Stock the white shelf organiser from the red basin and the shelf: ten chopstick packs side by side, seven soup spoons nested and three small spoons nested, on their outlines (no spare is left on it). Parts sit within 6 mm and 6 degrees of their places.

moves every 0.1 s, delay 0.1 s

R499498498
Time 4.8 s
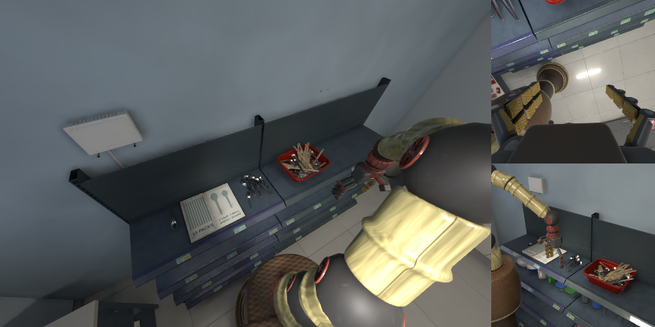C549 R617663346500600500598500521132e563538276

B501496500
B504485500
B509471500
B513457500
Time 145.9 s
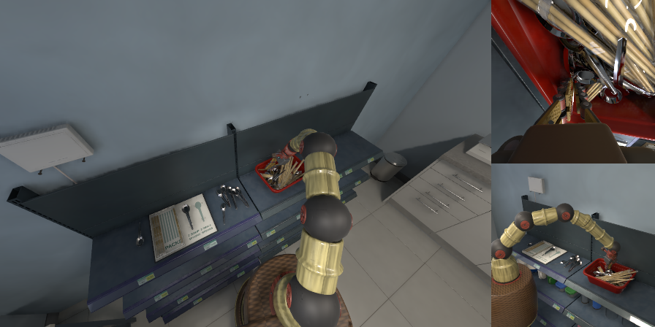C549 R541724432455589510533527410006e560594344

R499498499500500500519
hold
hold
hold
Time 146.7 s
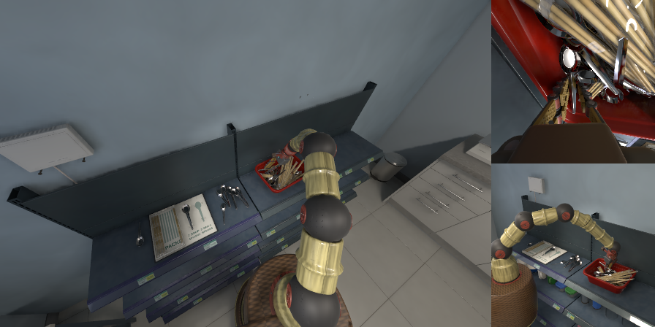C549 R541724432455589510533527410025e560595344

R502494498
R505486497
R509478496
R512473495
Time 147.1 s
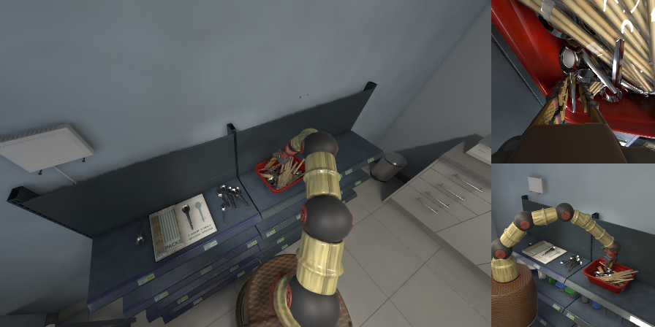C549 R542721431455589510533527410025e561591342

R512473495
R510478496
R506486497
R501493499
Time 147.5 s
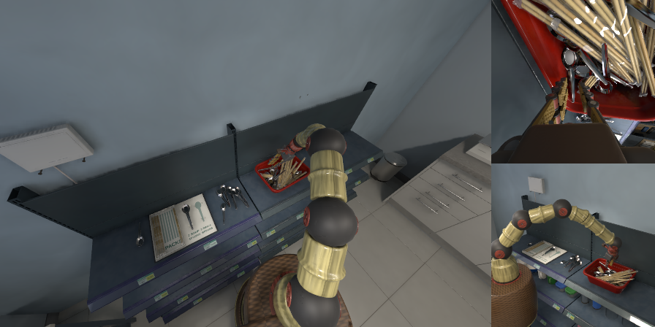C549 R547711430455589510533528410025e563586340

hold
hold
hold
R502489497
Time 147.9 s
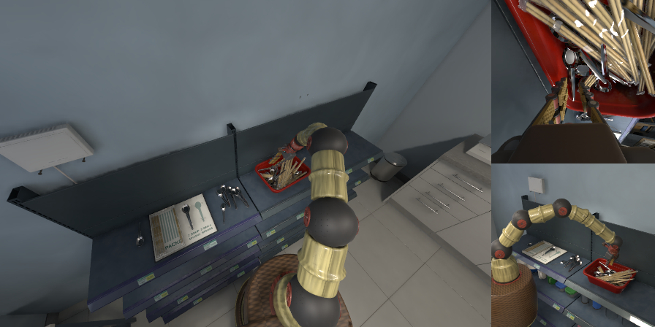C549 R547711430455589510533527410025e563586339

R505481496501499500540
R510477497502494498540
R512482496502487496540
R512489497503479494540
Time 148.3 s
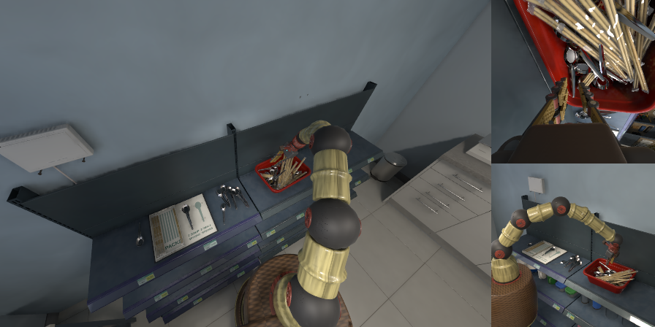C549 R550704430456589509539528412027e564583338

R511495497504474492540
R511497498505472492540
R512497497506471492540
R513499495506471492540
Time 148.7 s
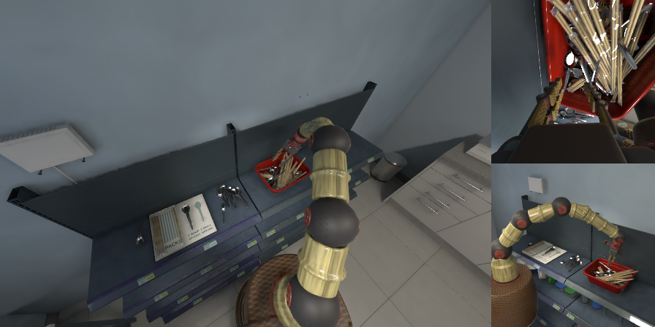C549 R556702429463593500571528435058e563585339

R513498496505471492540
R513498497505471491539
R513498498506472491500
R512499497506472492500
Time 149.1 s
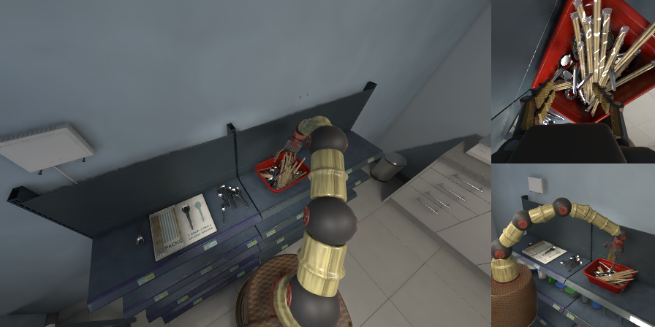C549 R562703428476597495594522473094e561585340

R513498497505472492500
R513498497505472491500
R513499497505472491500
R511499497505474492500
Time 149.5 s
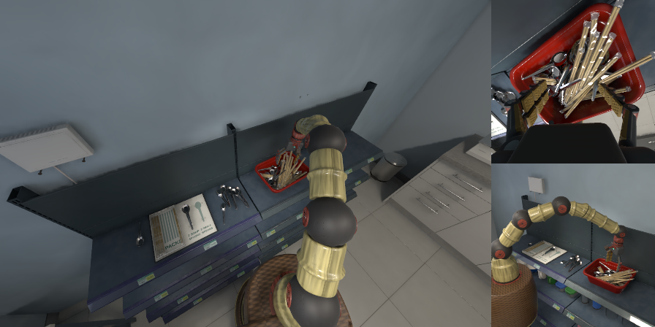C549 R567703428490599495598511515110e559583339

R510498498505477493500
R508498498504483495500
R505498498502489497500
R502498498501494498500
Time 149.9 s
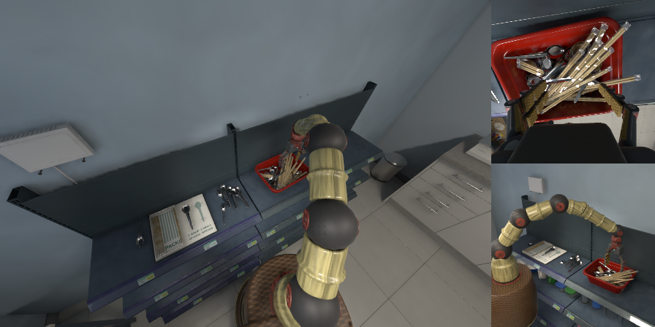C549 R572703427499600500590501544110e559581337

hold
R499499498
hold
R500498498500501500460
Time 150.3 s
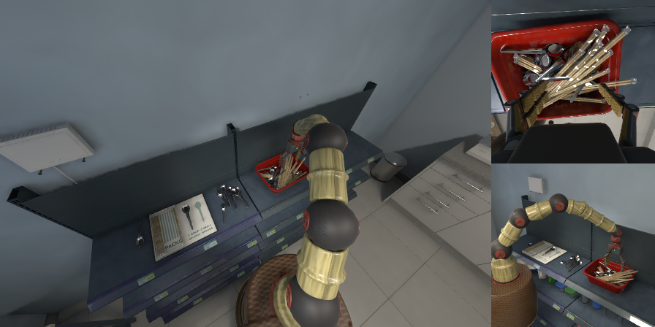C549 R572703427500600500588500547110e558580337

R502499498502506500460
R505500498505511500460
R508501498508518500500
R511501499510523501500
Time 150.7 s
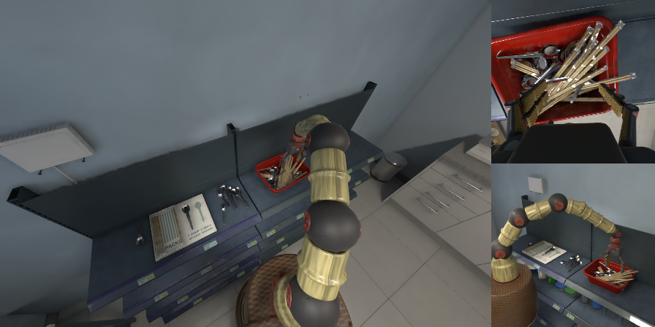C549 R575704427501600506594497533106e559578334

R512503498511526501460
R514504499511528500460
R514504499512529500460
R514503499512529500460
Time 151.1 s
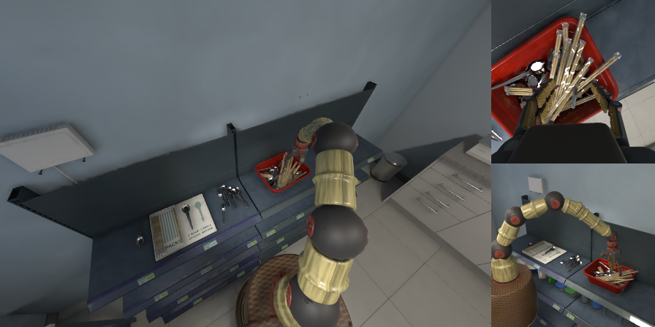C549 R580706428505598521600496492072e561575330

R514503498512529501460
R514503498512529501461
R513503498511527500500
R511502499510524500500
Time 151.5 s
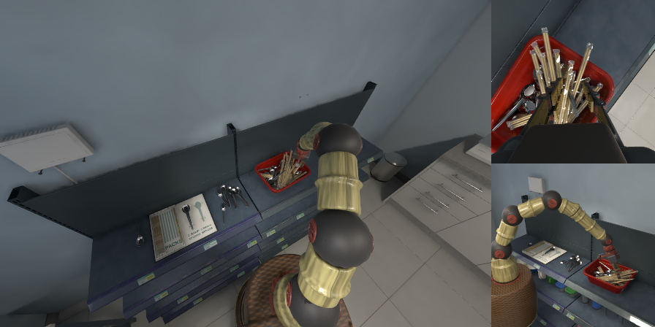C549 R587708428515593533588502453035e560574327

R508502499507518500500
R506500498505513500500
R503499498
hold
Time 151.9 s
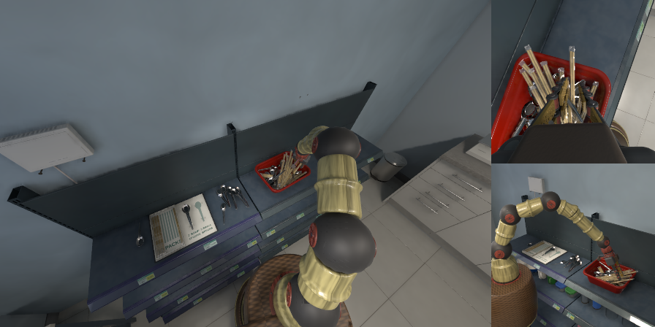C549 R590709428522590536577507437024e560576325

hold
hold
R500502500501500502500
R502505502502500504500
R504509504503500505500
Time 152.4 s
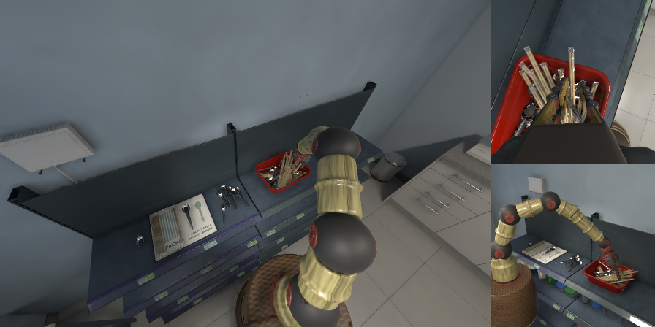C549 R590710428520591537577509437024e561577327

R505510505503499505500
R504512504
R502511504501500501500
R500508504
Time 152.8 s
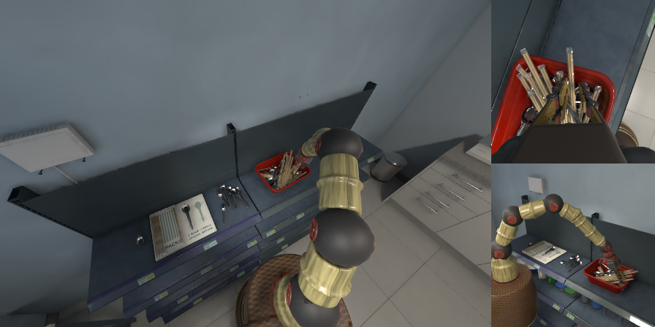C549 R592716430515591540577515437024e564580330

R500506502
hold
R500499499
hold
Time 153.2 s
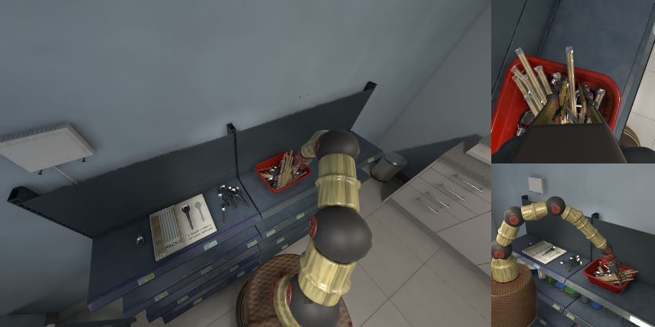C549 R592718432515590540576515437024e564582331

R499498498500500500477
hold
hold
R499498499
hold
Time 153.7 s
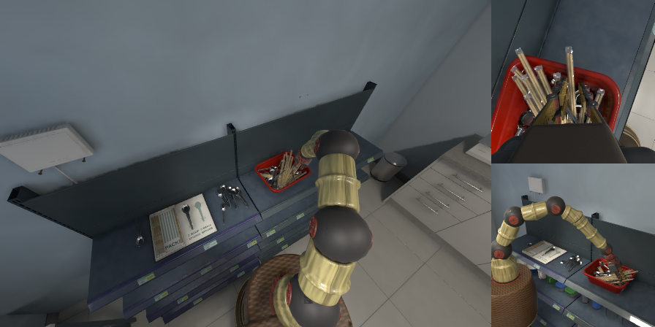C549 R592718432515590540576515437021e564582331

hold
hold
hold
hold
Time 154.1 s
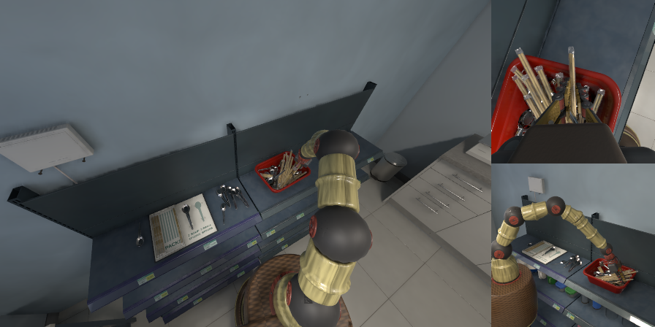C549 R592718432515590540576515437008e564582331

hold
hold
hold
R497491496504500496500
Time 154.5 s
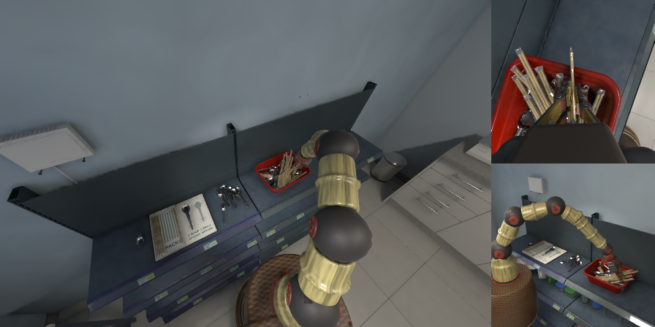C549 R592718432515590540576515437005e564582331

R495484494508500493500
R496478496510500492500
R501476501508500493500
R509477509504500496500
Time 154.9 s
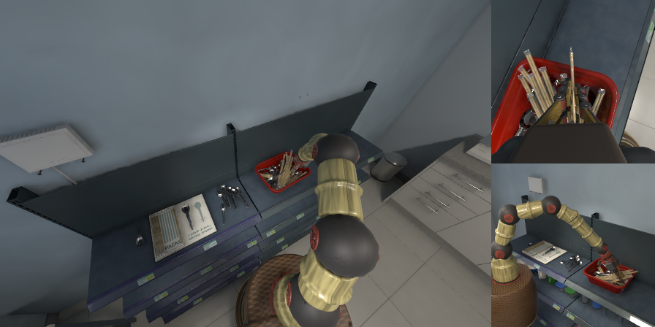C549 R591712431523584549578514439005e560582320

R515481516
R519483520500500500500
R519483519
R518481517
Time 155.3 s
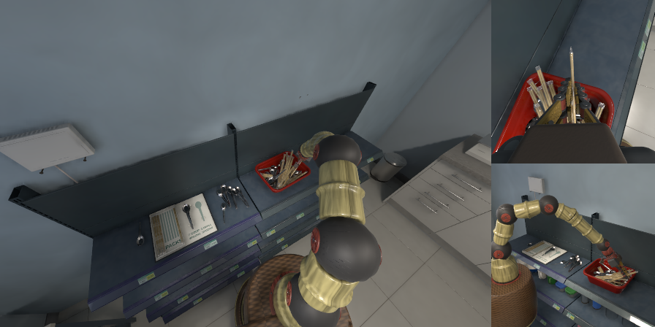C549 R598705438525583551578514439005e563579325

R516478514
R513475512
R511474510500501500500
R506479505493501503500
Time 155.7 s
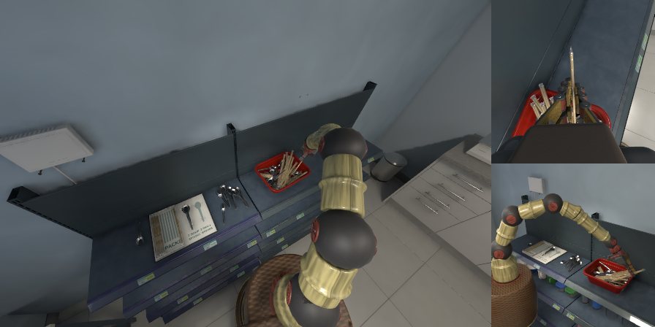C549 R604696445525582551578514439005e565576327

R501484500485502507500
R496489498478502512500
R494491497474502514500
R492492495474502515500
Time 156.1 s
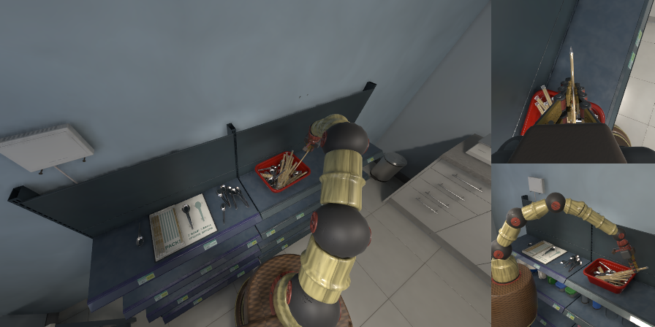C549 R605691446515594529575508435005e569580336

R489493492475501514500
R475493485483491508500
R457492478492479503500
R442490472499472500500
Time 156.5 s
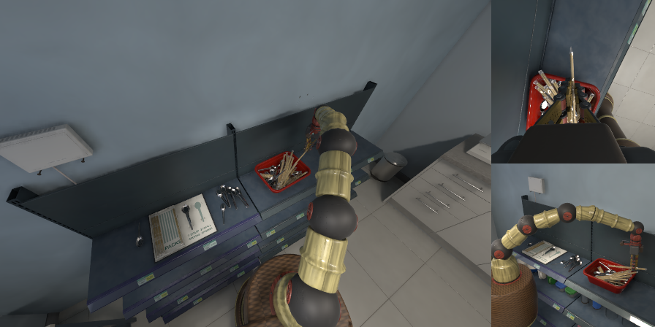C549 R596689441500600501580501440005e567586340

R436492470500471499500
R437496472499472500500
R439499475498472501500
R440500477499472501500
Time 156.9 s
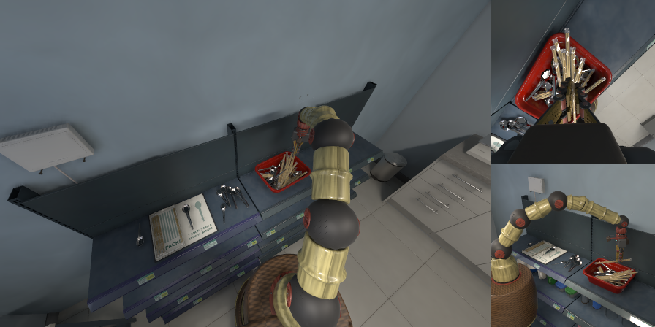C549 R572686431501600501597500477005e557573334

R439500475499472501500
R438497474500472500500
R438496473500472500500
R445496475500475500500
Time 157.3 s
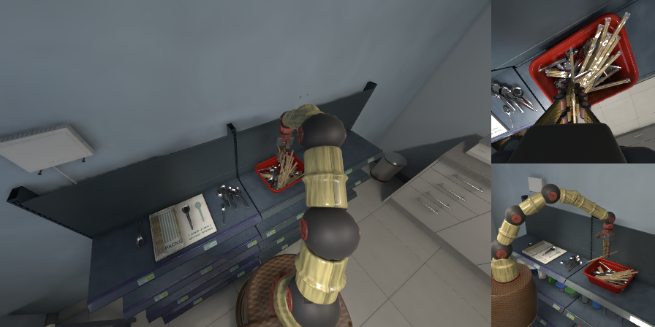C549 R546687420500600501598499518005e544565325

R454498479499479501500
R467498485499485501500
R478499491499490501500
R489499495500494501500
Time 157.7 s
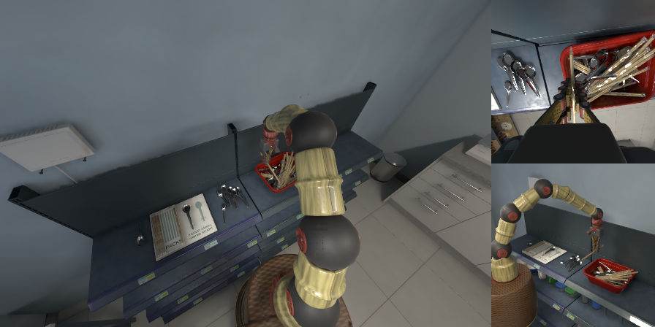C549 R529686413500600501590499544005e538562322

Re498514500
Re499514501
hold
Re499513503
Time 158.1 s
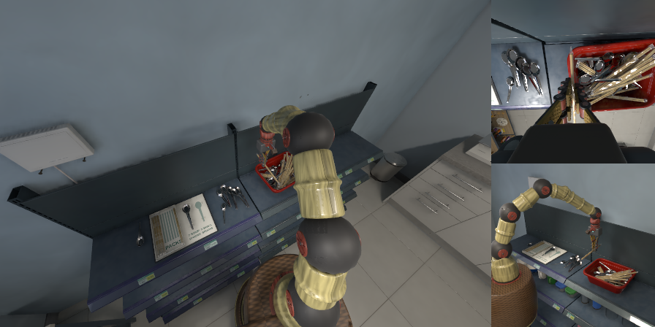C549 R527686412500600501588500548005e538563321

Re499513503
Re499513503
R502499500
hold
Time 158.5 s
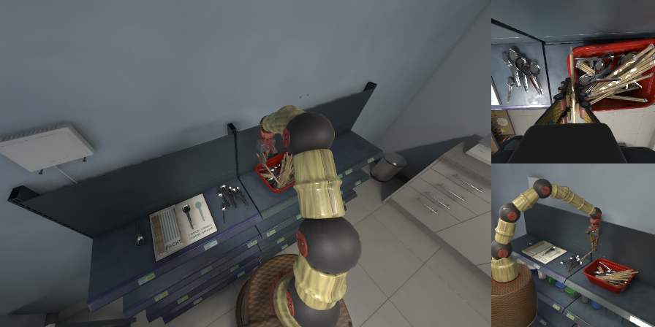C549 R527686412500600501588500548005e538563321

Re499513503
hold
hold
R492500494
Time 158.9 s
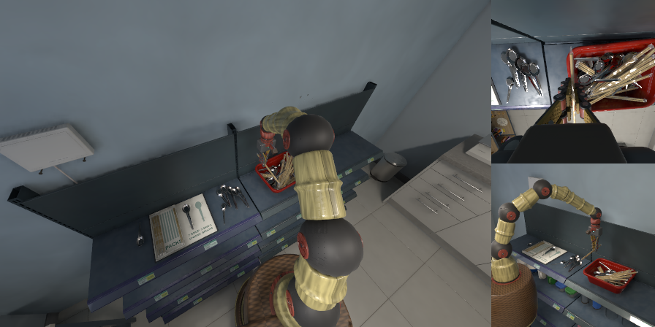C549 R527686412500600501588500548005e538564321

R482502489
R470505483
R461507478
R451508473499500500500
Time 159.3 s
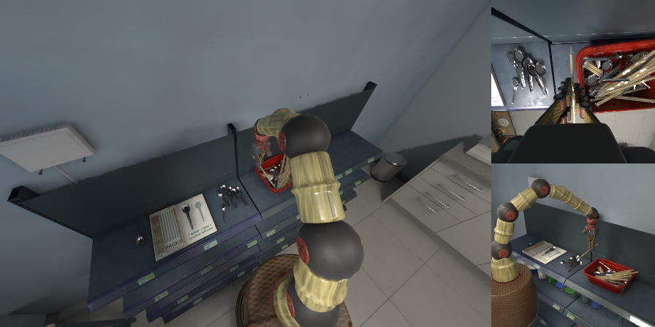C549 R516689406500600501588500547005e532563318

R444509470
R442511469
R442511468
R443510469
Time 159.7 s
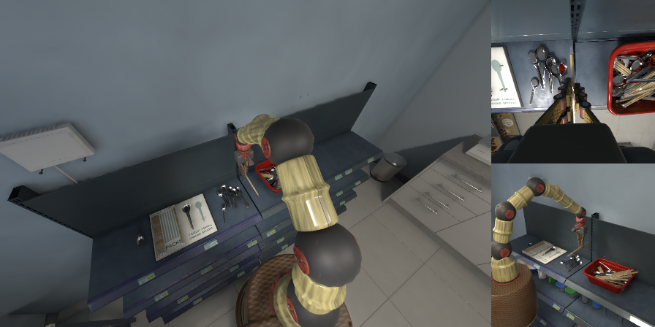C549 R492694394501600500588499547005e522562314

R443510469
R443511469
R443510469
R443510469
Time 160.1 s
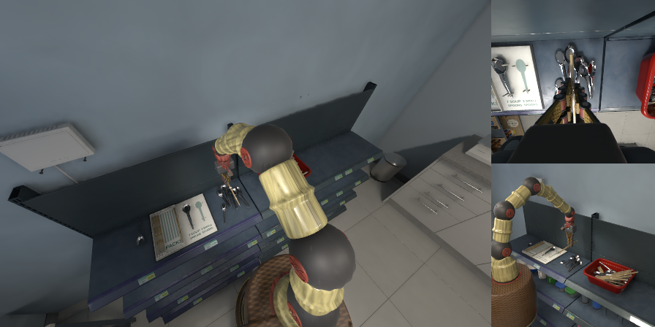C549 R468699381501600500588499547005e510564310

R443510469
R443511469
R442510469
R442510469
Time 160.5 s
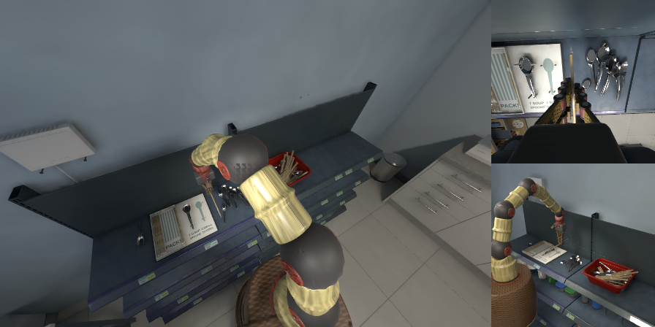C549 R444704369501600500588499547005e498568307

R442510469
R443510470
R443510470
R442510469
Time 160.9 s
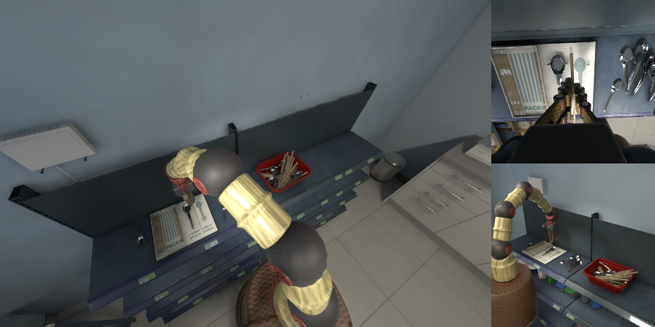C549 R420709356501600500588499547005e484575303

R442510469
R443511470
R445510471
R452510474
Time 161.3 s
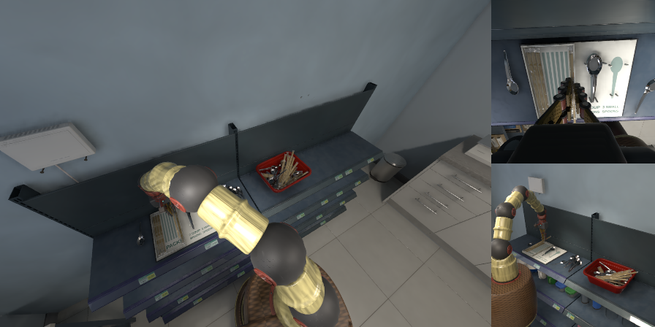C549 R396714343501600500588499547005e470585298

R461509479
R474512485
R484514491
R493516495
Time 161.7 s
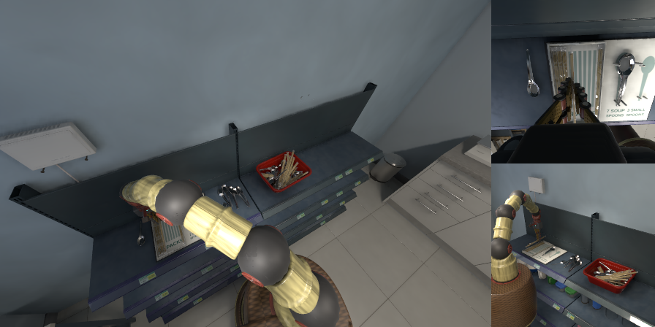C549 R383720337501600500588499547005e463594296

R498514498
R501508499
Re497516503
hold
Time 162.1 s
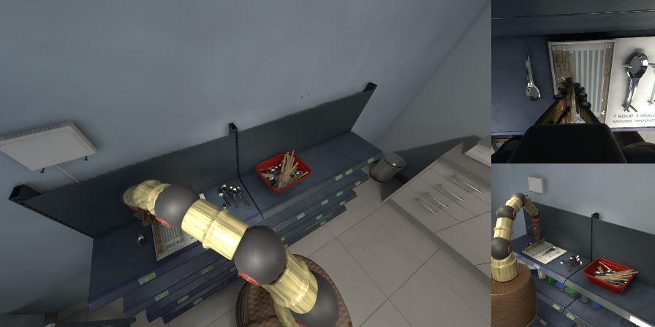C549 R382724336500600500588500547005e462597296

hold
R502499500500500497500
R503501500501500494500
R503503500503501490500
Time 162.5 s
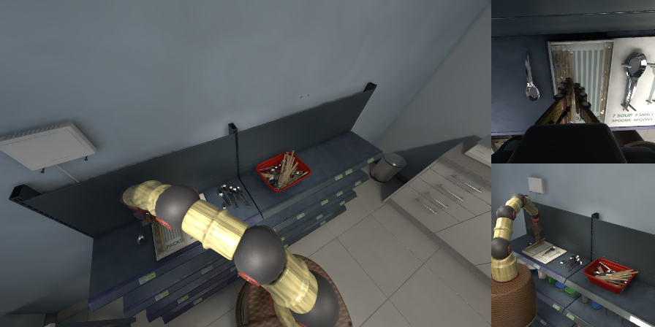C549 R382725336504600500588496548005e460600296

R503503500504501488500
R503507499503500491500
R503511499501500495500
R503511500
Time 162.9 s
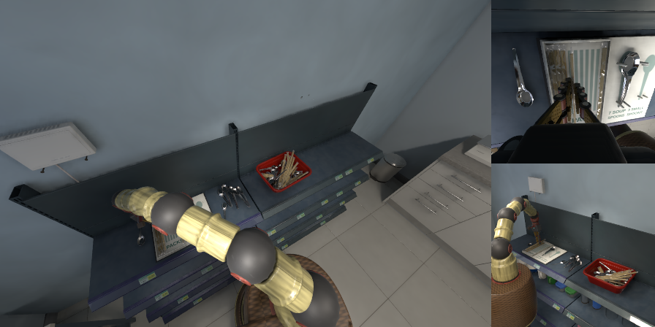C549 R383729337517598503587483547005e456607295

R503508500500500500514
R502504499
hold
hold
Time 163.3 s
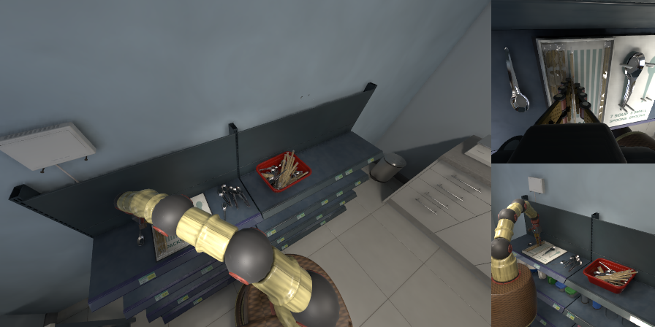C549 R383732337517598503587483547005e454610295

hold
hold
hold
hold
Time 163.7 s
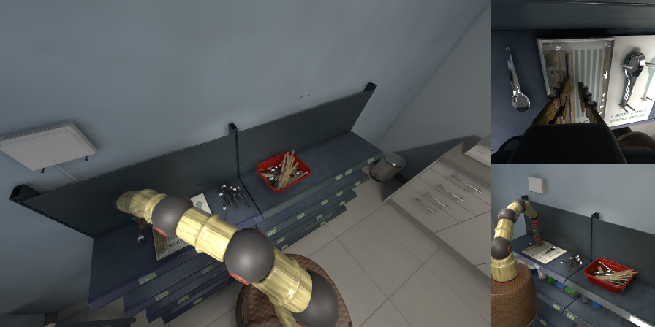C549 R383731337517598504587483547020e454610295

R502497499
R502491499
R502483499
R502479499
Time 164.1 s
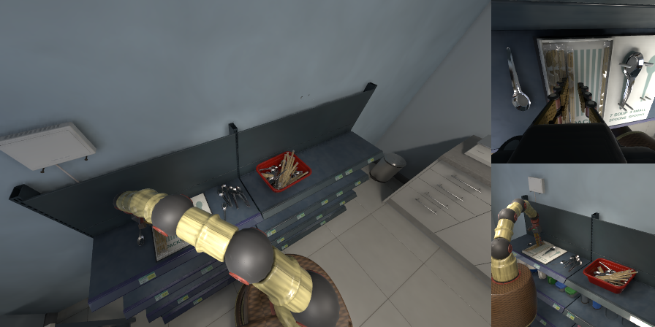C549 R383728337517598504587483547020e455607295

R503481499
R502488499
hold
hold
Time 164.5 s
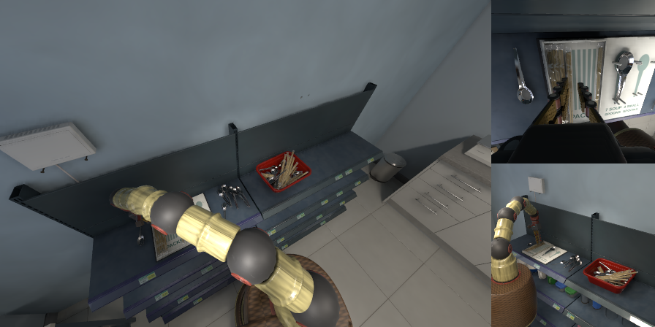C549 R383724337517598503587483547020e456605295

hold
hold
hold
hold
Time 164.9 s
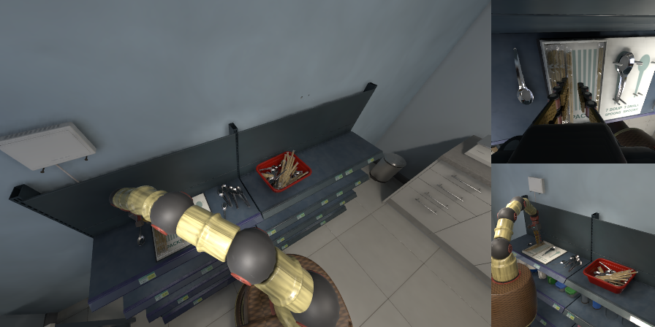C549 R383724337517598503587483547020e456605295

hold
R506500491500500502500
R510502482500500503500
R514501474499500505500
R516500470499500506500
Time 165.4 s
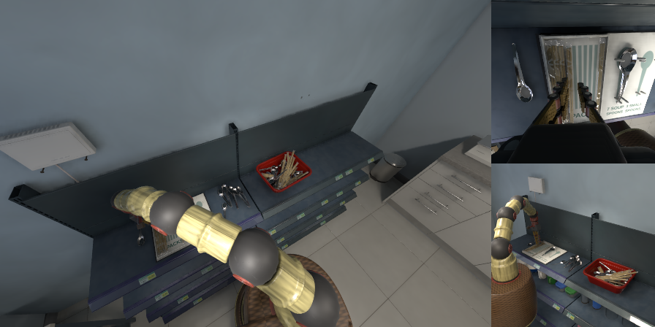C549 R386725332514599503587486547020e459599292

R517501469499500506500
R517503469498500506500
R516503471498500506500
R515503473498500505500
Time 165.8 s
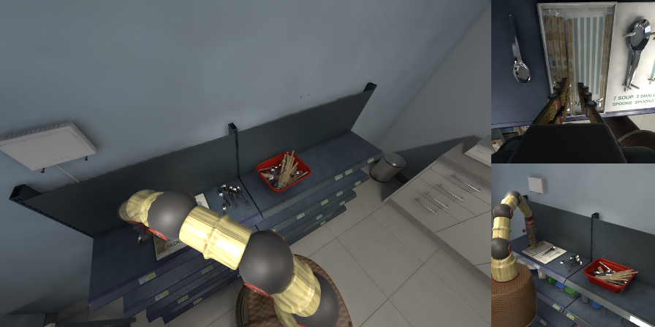C549 R392727320505600501588495547020e464589287

R511504480499500504500
R507506487
R504508494
R501508499
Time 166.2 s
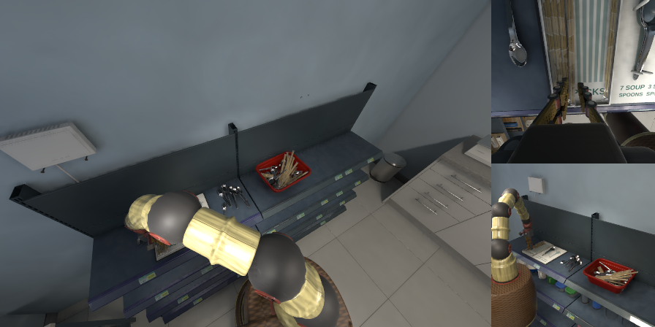C549 R395730313501600501588499547020e465587285

R501505500
hold
hold
R502497499500500501488
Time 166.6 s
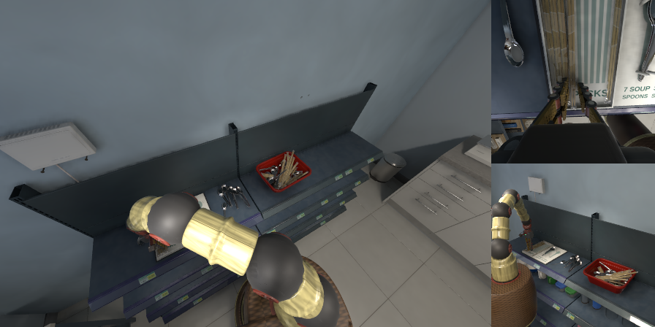C549 R395732313501600500588499547020e465588285

hold
hold
hold
hold
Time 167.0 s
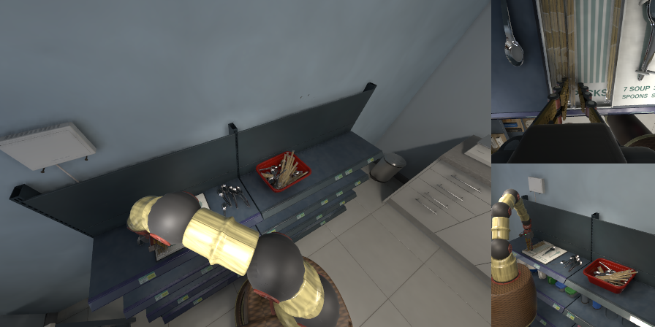C549 R395732313500600500588500547018e465588285

hold
hold
hold
R502498499500500500495
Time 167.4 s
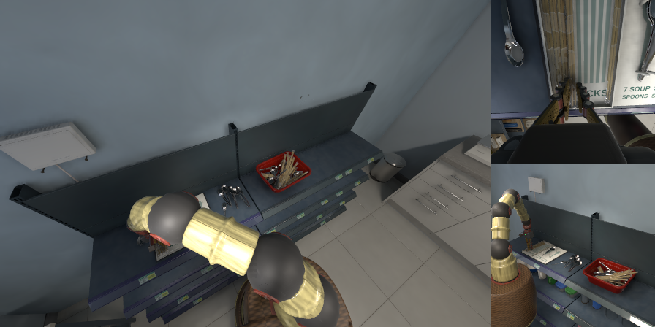C549 R395732313500600500588500547013e466588285

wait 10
R501497501
R500497502500500500510
R500497502500499500508
R500496500
